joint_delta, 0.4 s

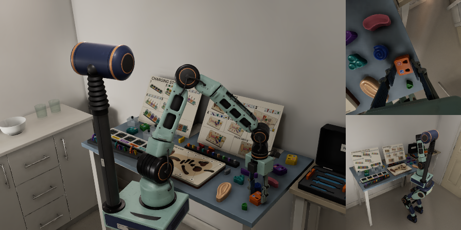R joints 16 25 -49 119 26 47 -55, 249 -345 33, 0 0 -100, -44 -90 0, 49. Torso joints 290. Base. Camera -974 -613 935, 81 42 -40, 44 -90 -5

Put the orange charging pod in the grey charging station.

R446469454499471531544491 B500500500
